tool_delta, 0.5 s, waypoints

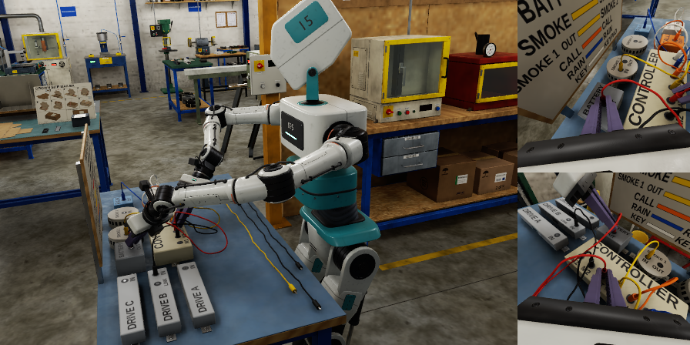R -297 643 1327, -44 69 -58, -80 -1 59, 12. L -411 632 1191, -56 70 44, 62 1 78, 12. Base. Camera 720, -1 34 94, 100 4 0

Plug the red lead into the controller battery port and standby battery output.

R485499513500498501488 L485500513500498500489 B500500500
